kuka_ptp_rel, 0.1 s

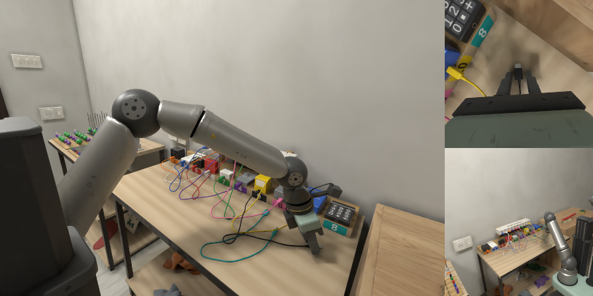R joints 92 34 -41 93 23 41 1, -298 -519 15, -28 -24 -93, -64 76 0, 30. Torso joints 248. Base. Camera -393 -30 423, 62 -72 -31, -76 -65 2

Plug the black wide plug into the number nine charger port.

PTP_REL {A1 0.02, A2 -0.02, A3 0.03, A4 0.06, A5 0.03, A6 -0.07, A7 -0.05}
GRIP(0.3)
